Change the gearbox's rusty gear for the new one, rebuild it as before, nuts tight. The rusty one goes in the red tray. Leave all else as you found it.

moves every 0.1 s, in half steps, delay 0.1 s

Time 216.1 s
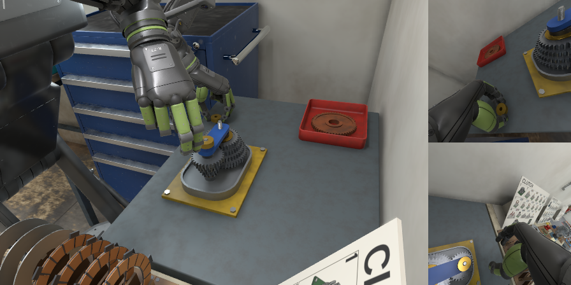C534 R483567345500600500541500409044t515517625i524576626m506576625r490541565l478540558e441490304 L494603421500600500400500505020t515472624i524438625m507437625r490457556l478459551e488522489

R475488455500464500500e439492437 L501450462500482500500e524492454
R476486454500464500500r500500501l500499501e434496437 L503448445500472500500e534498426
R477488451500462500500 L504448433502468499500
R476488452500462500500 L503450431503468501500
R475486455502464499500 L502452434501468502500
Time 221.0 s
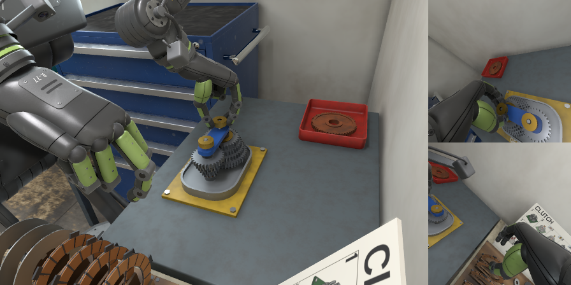C534 R467559312500600500597500477044t515517625i524576626m506576625r490540566l478539560e385488272 L498579374500600500407500464020t516472624i524437625m506437625r490457556l478459551e498505433

L498502505498542501500
L497500504498526501500
hold
hold
hold
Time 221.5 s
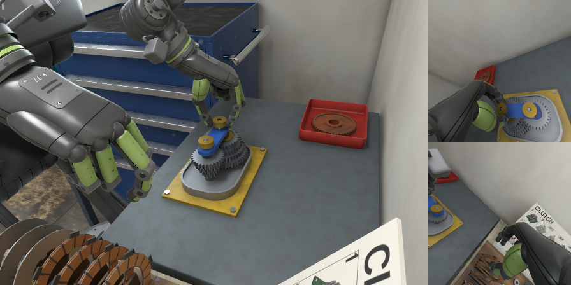C534 R467559312500600500597500477044t515517625i524576626m506576625r490540566l478539560e385488272 L498579374500600499400500491020t516472624i524437625m506437625r490457556l478459551e499503439

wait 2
L493500504t500491498i499504499m500504499
L488500504t499500500i500501500m500501500e500492491
L480498501t500503500i500498500m500498500e497494486
L472498498t500505500i500497499m500497499e497502486
L471498483t500511500i499492499m500491499r500501502l500501502
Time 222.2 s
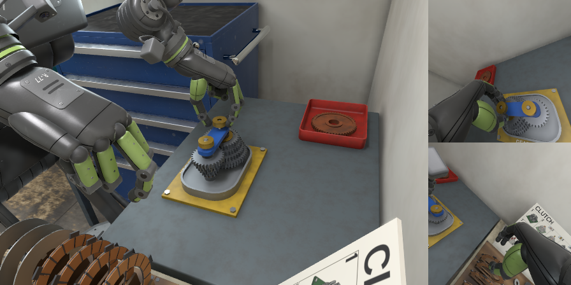C534 R468559312500600500597500477044t515517625i524576626m506576625r490540566l478539560e384489272 L497578374501600499400501490027t516473624i525431626m507431627r490457556l478459551e499502437

L472498467501502502500i498493499m500492498r500503503l500501504
L468500464t499506500i498495499m500497498r500501505l500501503
L469500473i499497500m500504498r500501503l501501505
L468500494i500501500m500510498r500500502
L468498512m499513498r500500502l501501504
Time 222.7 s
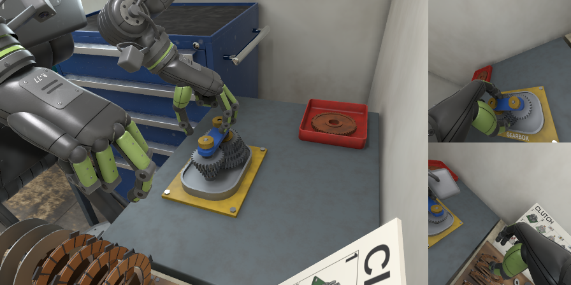C534 R467559312500600500597500477044t515517625i524576626m506576625r490540566l478539560e384488272 L491578367501600500400501491050t515483624i523422625m507413626r490459561l478460556e498504430

L473498531m498515498r500500502l500500502
L482498548m497514498r500500502
R499496507499500498500 L492502560m495510498r500500502l500500501e508494529
L505502554m497501500r500500502
L515500539m499498501r500500502
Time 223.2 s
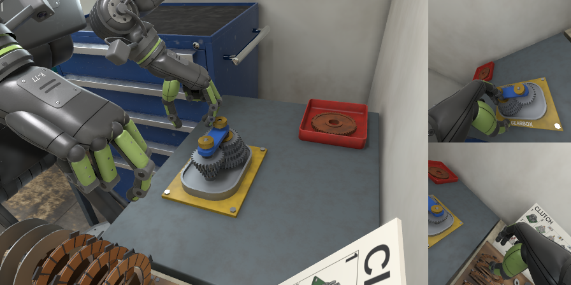C534 R467559313500600500597500477044t515517625i524576626m506576625r490540566l478539560e385489272 L485578376500600499400500492039t515483624i523428625m506430623r490459564l478461559e498503433

L525500523i500495501m501495502
L529500503i501496501m501495502r500501501
L528498488m501496501
L522498473i502495501
L513498460
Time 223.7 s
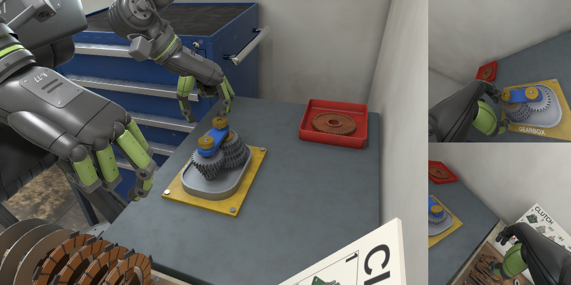C534 R468559312500600500597500477044t515517625i524576626m506576625r490540566l478539560e384490272 L492579379500600500400500490043t515483624i523424626m506424625r490460566l478461560e500503440

L501496453i502500500
L490498454i501504499e492498462
L479498463i500504499
L469498475m501508499
L463500494i499502500m500511499
